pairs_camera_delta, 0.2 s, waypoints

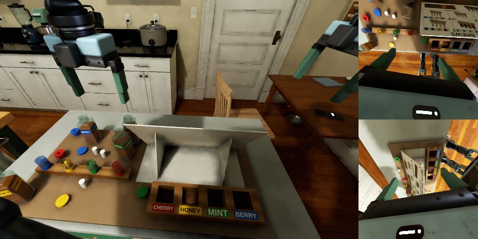R 328 -85 360, -25 76 60, 8 63 -77, 110. L -181 -60 348, 0 76 65, 97 16 -20, 110. Base. Head 15 40. Camera 581, 0 -77 -64

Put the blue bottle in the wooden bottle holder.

R: position x=+0 y=+0 z=+0 | L: position x=-20 y=-12 z=+2 rotation rx=+2.4 ry=-1.0 rz=-1.8 | base forward=+0 left=+0 turn_left=+0.0 | head pan=-0.1 tilt=+0.0
